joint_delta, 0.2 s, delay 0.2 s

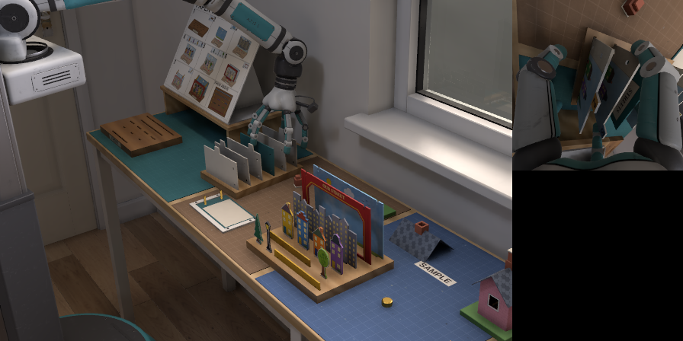R joints 26 76 55 -6 64 -162, 614 -290 82, -26 2 -97, -74 64 21, 145, tips 0 -80 148, 80 -27 147, 45 61 149, -51 68 147, -72 -23 149. Torso joints 847. Base. Camera -622 -1700 929, 57 69 -45, 75 -65 -5

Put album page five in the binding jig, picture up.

R500493506500501500503t500497499i498502500m504506498r503499500l493498498 B500500500
